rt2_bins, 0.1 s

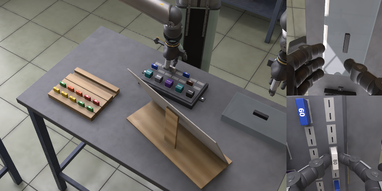R 375 -109 917, -9 3 -100, -88 47 9, 7, tips 0 -12 144, 23 77 145, 0 12 147, -23 78 145. L 588 278 1055, -6 3 -100, 89 -45 -7, 29, tips 0 24 145, 23 -23 147, 0 -23 147, -23 -23 147. Base. Camera 1553 -99 2075, -65 -8 -76, -11 99 -1

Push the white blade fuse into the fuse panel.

0 128 128 131 128 128 128 233 128 127 128 128 129 128 128 129 128 128 129 128 128 128 128 128 128 128 195 128 128 128 128 128 128 128 128 128 128 128 128 128 128 128
